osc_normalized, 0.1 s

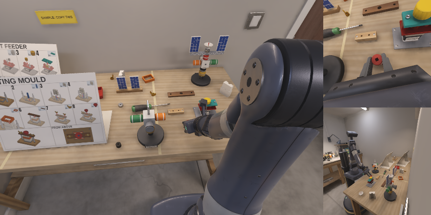R 452 -18 929, 65 15 -74, 23 -97 0, 28. Base. Head -5 47. Camera 20 146 1510, 68 -6 -73, -9 -100 0

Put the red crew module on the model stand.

[0.023, 0.029, 0.086, 0.013, -0.028, 0.027, 1.00, 0.000, 0.000, 0.000, 0.000, 0.000]
